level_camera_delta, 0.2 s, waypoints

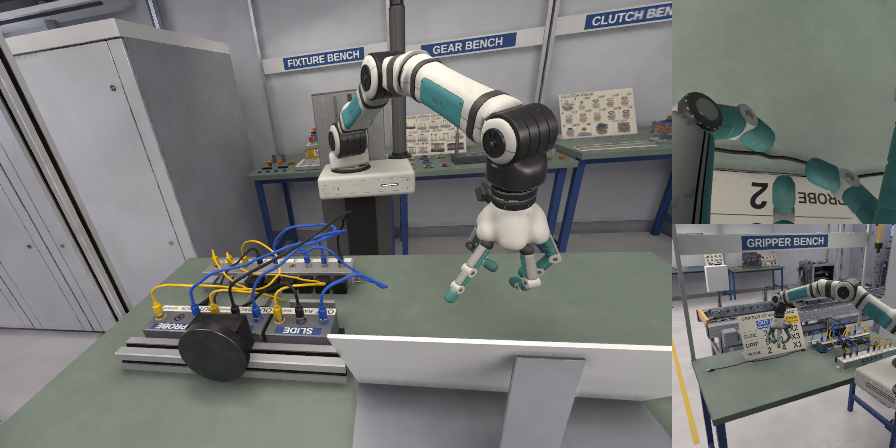R 267 334 453, 11 99 11, 61 2 -79, 33, tips 0 -24 133, 113 -36 129, 14 20 132, -14 20 132, -113 -37 129. Base. Camera 473, -4 41 91, 99 11 0

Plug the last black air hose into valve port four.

R515547474500495499501t500500500i500500500m500500501r499500501l500500500 B500500500
